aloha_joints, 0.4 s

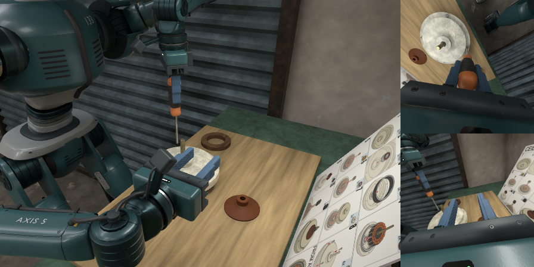R joints 55 39 -56 72 -29 65 -88, 541 -91 1022, -1 100 0, 100 1 0, 44. L joints 118 35 -103 120 -69 83 -53, 352 99 1039, 1 0 -100, -71 70 0, 29. Torso joints 384. Base. Camera 759 -464 1318, -44 75 -49, 86 51 0
[2.057, 0.608, -1.789, 2.096, -1.198, 1.442, -0.930, 0.26, 0.964, 0.676, -0.971, 1.262, -0.510, 1.141, -1.543, 0.40, 0.384, 0.000, 0.000, 0.000]

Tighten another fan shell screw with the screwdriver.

[2.168, 0.592, -1.907, 2.100, -1.132, 1.350, -0.014, 0.00, 0.964, 0.676, -0.971, 1.263, -0.510, 1.140, -1.542, 0.40, 0.384, 0.000, 0.000, 0.000]
